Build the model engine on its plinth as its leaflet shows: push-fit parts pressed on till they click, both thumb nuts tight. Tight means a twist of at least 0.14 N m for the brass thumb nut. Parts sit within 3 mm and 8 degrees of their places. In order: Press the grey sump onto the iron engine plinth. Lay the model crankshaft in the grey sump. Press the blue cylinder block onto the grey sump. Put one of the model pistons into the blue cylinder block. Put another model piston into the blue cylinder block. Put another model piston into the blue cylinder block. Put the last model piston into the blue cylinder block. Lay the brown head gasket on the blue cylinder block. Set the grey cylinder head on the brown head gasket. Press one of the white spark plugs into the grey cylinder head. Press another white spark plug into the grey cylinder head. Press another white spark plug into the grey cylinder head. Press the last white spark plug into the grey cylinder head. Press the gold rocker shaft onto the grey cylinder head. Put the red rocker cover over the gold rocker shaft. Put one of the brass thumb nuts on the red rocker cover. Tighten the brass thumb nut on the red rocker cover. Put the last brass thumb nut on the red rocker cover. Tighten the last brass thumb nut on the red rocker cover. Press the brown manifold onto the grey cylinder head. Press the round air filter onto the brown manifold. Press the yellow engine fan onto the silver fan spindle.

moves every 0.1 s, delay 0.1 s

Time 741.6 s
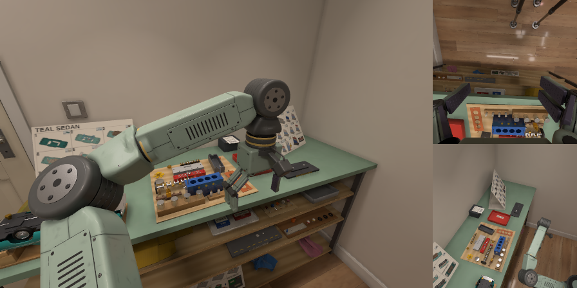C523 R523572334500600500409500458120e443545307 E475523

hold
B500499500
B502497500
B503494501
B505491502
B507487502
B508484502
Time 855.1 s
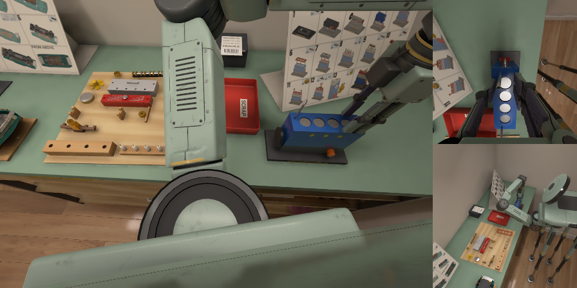C561 R575575309500600500495500400034e489532331 E492561

R495482508500504500500
R486484520500509500500
R476491532501514500500
R468497539501516500500
R463500539501518500500
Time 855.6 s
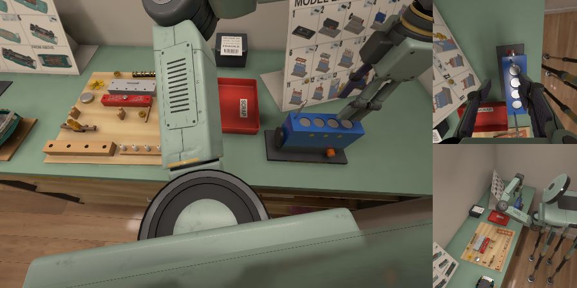C561 R570569315500600500486500401054e483534332 E492561

R459503537501518501500e460513495
R457506534501518501500e456502487
R454507530502519501500e454499482
R452509525502519501500e454499478
R450510520501518501500e456506478
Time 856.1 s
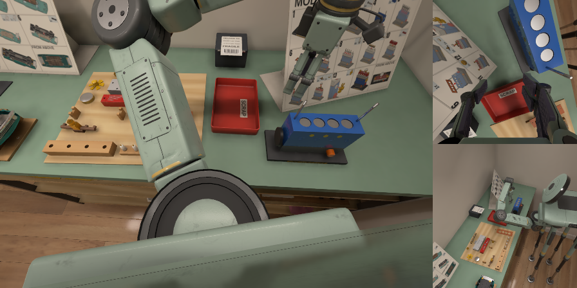C561 R546571336501600502450502413069e461540327 E492561

R448511515501518501500e456506474
R448512509501518501500e456501467
R448513503501518502500e458503465
R448514496501518502500e459507462
R450515490501518501500e461506457
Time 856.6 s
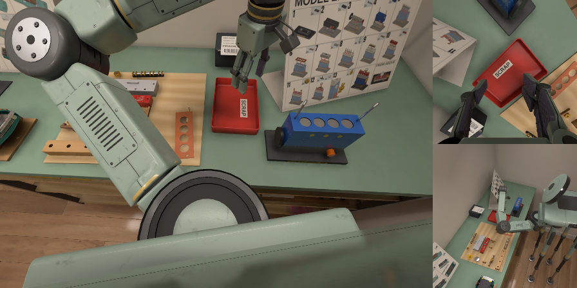C561 R517577343500600504424503436069e436542311 E492561

R450515485501519501500e463503450
R451514480501518502500e466503446
R455515475500518502500e470508446
R457515471500518502500e474510443
R460515468500518502500e478509439
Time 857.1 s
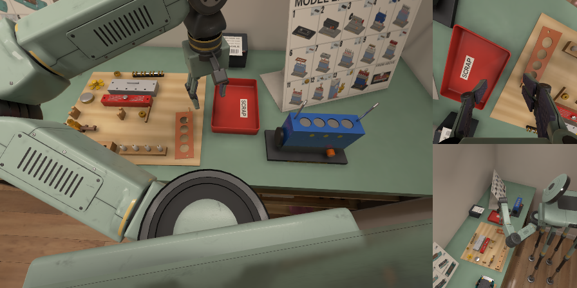C561 R491586333500600506406502465068e416546283 E492561

R465514469500516502500e485504439
R475513475500511501500e492505453
R484511483500506501500
R493508492
R498506497
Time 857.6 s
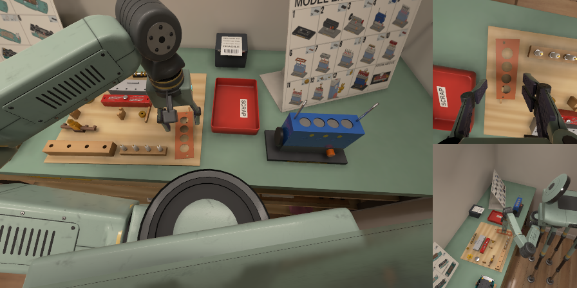C561 R474593319500600508401501490069e408551256 E492561

R500504500499500500500
R500503500
R500502500
hold
hold
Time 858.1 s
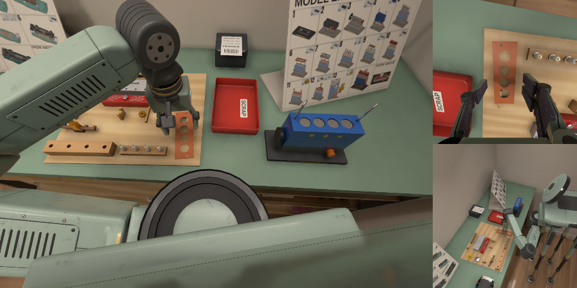C561 R474596318500600507401500490069e408553255 E492561

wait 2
R501511501500501500500
R501522501
R501522501
R501515500501500500500
R500508500
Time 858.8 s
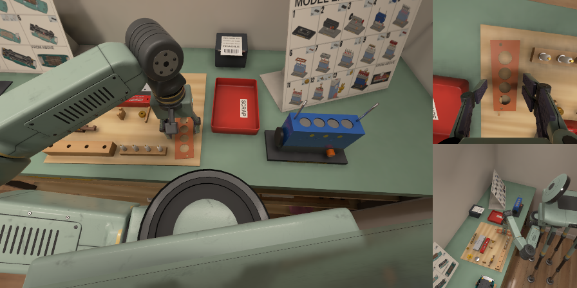C561 R474603319500600507400500491069e407556256 E492561

hold
R500500500
R500499500500500500460
R500500500500500500460
R500500500500500500460
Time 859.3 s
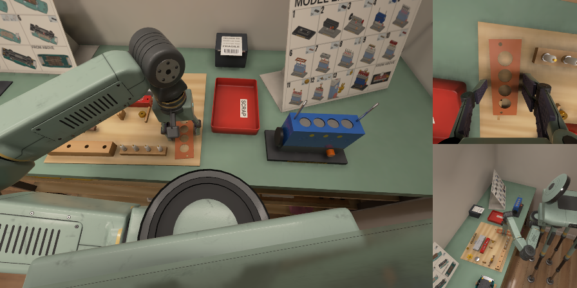C561 R474605319499600508400500491068e407558255 E492561

R500500500500500500460
R500500500500500500460
R500500500500500500490
R500500500500500500490
R500500500500500500490
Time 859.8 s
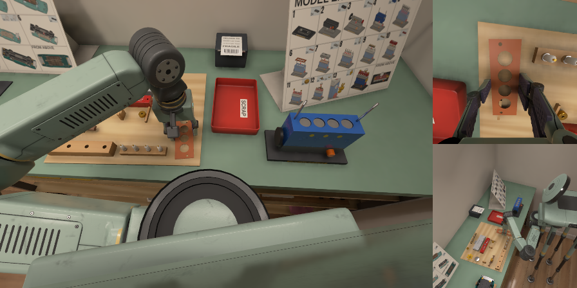C561 R474605319499600508400500491054e407558255 E492561

R500499500
R500492500
R500485500
R500484500
R500487500
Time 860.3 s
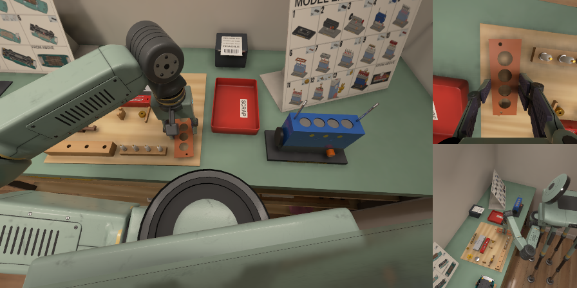C561 R474601319499600508400500491053e407556255 E492561

R501492500
hold
hold
hold
R505495511500496500500
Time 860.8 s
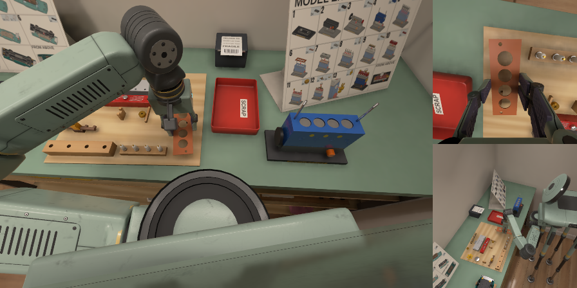C561 R474598319499600508400500491053e408554256 E492561

R512489524499491500500
R520486534499488499500e514471539
R525486539500486499500
R529485540500485499500
R532485541500484499500
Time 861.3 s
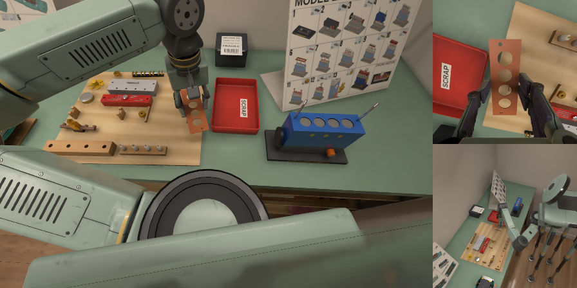C561 R484591334499600506404501471053e413543272 E492561

R534485539500484499500e525492551
R537484535501484499500e527496549
R540483531501484499500e530496545
R542481527500484499500e532496542
R544481520500485499500
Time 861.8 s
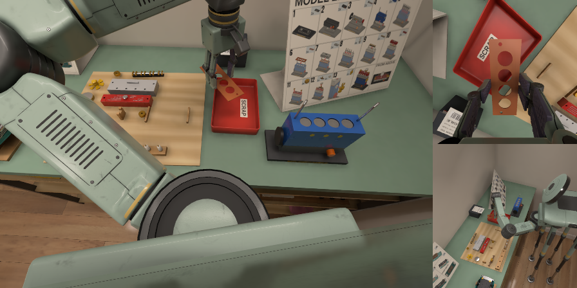C561 R504582354499600504417502444053e429536299 E492561

R546480513500485499500e536490531
R548478502500484499500e535494528
R547479494500484499500e533491521
R545480484500484499500e531494519
R542481476499485499500e528491513
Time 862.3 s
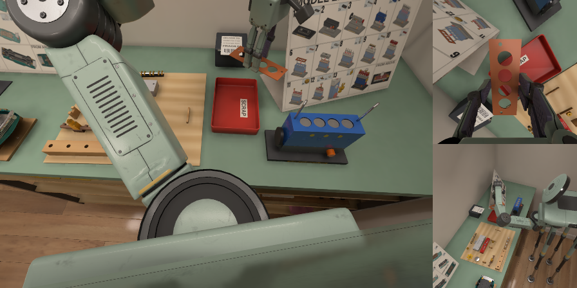C561 R529571356499600503438502422053e449531316 E492561

R539482469499485499500e526491510
R536483464499484499500e524493508
R532486460499484499500e522496508
R528487458499484499500e521494506
R526488455499484500500e522495506
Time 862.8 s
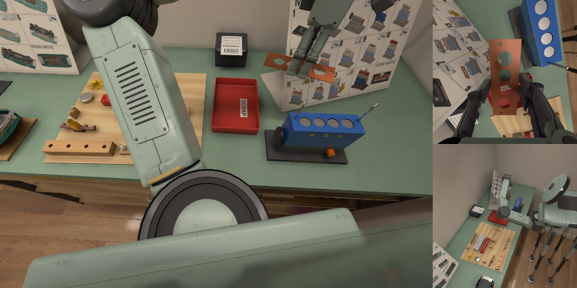C561 R549561337500600502464502407053e463527321 E492561

R523490455499485500500e522497507
R521492454498485499500e523500508
R518494457498486499500e523501508
R512497467499489500500e520504508
R508500477499492500500e513502505
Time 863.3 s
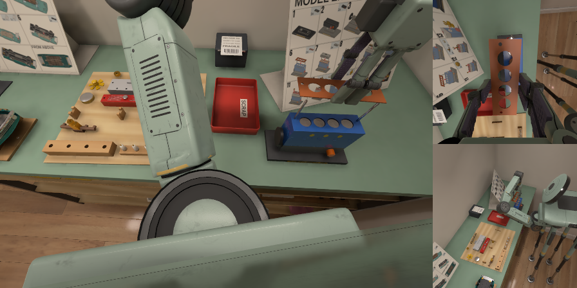C561 R561557313500600501490501400053e475525325 E492561

R504505488
R501506497
R500506500
R500504501
R500502501
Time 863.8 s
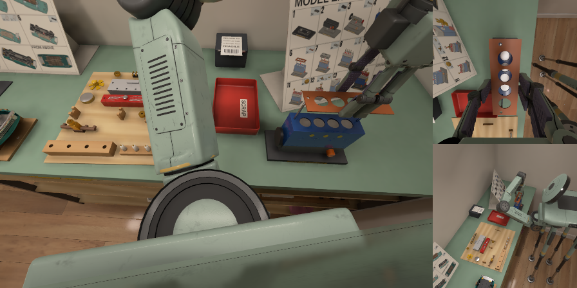C561 R562559309500600500495500400053e478526327 E492561

R500501500
hold
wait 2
R500501500500499500500
R500502500
R499503500
